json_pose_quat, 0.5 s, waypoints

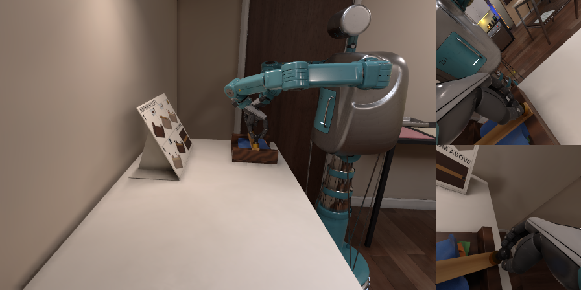R 449 -118 124, 1 0 -100, 71 -70 1, 22, tips 3 25 123, 24 60 124, 8 65 125. L 447 117 124, -1 0 -100, 100 1 -1, 20, tips 27 -29 123, 23 -68 125, 4 -62 124. Base. Camera 602 1277 436, 1 -95 -30, -100 -2 4
{"right": {"position": [0.449, -0.118, 0.124], "rotation": [0.003, 0.923, 0.386, 0.002], "gripper": 0.022, "thumb": [0.003, 0.025, 0.123], "index": [0.024, 0.060, 0.124], "middle": [0.008, 0.065, 0.125]}, "left": {"position": [0.447, 0.117, 0.124], "rotation": [0.000, -0.705, -0.710, 0.004], "gripper": 0.020, "thumb": [0.027, -0.029, 0.123], "index": [0.023, -0.068, 0.125], "middle": [0.004, -0.062, 0.124]}, "base": [0.000, 0.000, 0.000]}

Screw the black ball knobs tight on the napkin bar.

{"right": {"position": [0.449, -0.117, 0.124], "rotation": [0.002, 0.922, 0.386, 0.001], "gripper": 0.044, "thumb": [0.015, 0.017, 0.125], "index": [0.024, 0.076, 0.126], "middle": [0.006, 0.077, 0.125]}, "left": {"position": [0.448, 0.119, 0.123], "rotation": [0.001, -0.704, -0.710, -0.001], "gripper": 0.045, "thumb": [0.016, -0.017, 0.124], "index": [0.024, -0.076, 0.125], "middle": [0.006, -0.077, 0.125]}, "base": [0.000, 0.001, 0.000]}
